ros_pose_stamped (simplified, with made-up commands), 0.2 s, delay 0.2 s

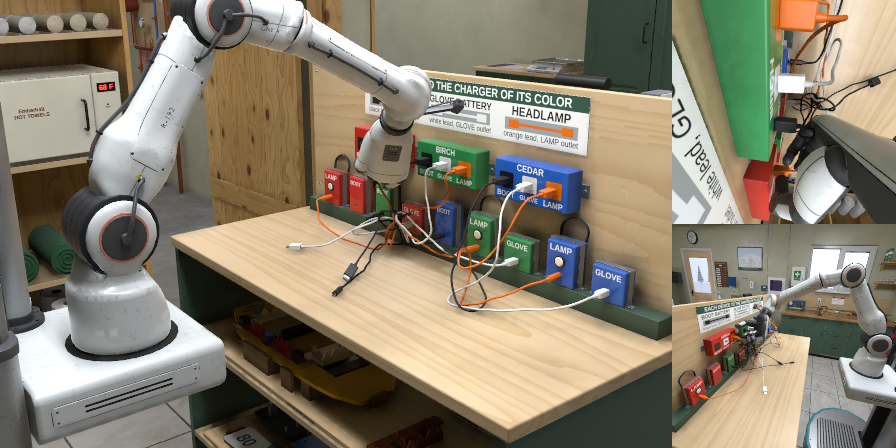R 752 200 206, 48 87 -10, -17 -2 -99, 8, tips 24 45 155, 25 88 157, 9 62 109, -14 57 94, -30 55 85. Base. Camera -312 -1111 570, 55 78 -30, 81 -58 -2
pose: {position: {x: 0.7522, y: 0.2003, z: 0.2062}, orientation: {x: -0.703, y: 0.235, z: -0.124, w: 0.660}}
gripper: {position: 0.0084}
thumb: {thumb_x: 0.0245, thumb_y: 0.0452, thumb_z: 0.1549}
index: {index_x: 0.0249, index_y: 0.0879, index_z: 0.1567}
middle: {middle_x: 0.0087, middle_y: 0.0620, middle_z: 0.1088}
ring: {ring_x: -0.0140, ring_y: 0.0572, ring_z: 0.0941}
little: {little_x: -0.0301, little_y: 0.0553, little_z: 0.0848}
base: {forward: 0.0000, left: 0.0000, turn_left: 0.000}

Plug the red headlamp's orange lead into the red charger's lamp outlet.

pose: {position: {x: 0.7306, y: 0.1754, z: 0.2291}, orientation: {x: -0.703, y: 0.231, z: -0.120, w: 0.661}}
gripper: {position: 0.0083}
thumb: {thumb_x: 0.0246, thumb_y: 0.0457, thumb_z: 0.1554}
index: {index_x: 0.0250, index_y: 0.0871, index_z: 0.1564}
middle: {middle_x: 0.0083, middle_y: 0.0623, middle_z: 0.1062}
ring: {ring_x: -0.0141, ring_y: 0.0572, ring_z: 0.0934}
little: {little_x: -0.0296, little_y: 0.0553, little_z: 0.0849}
base: {forward: 0.0002, left: 0.0000, turn_left: 0.000}
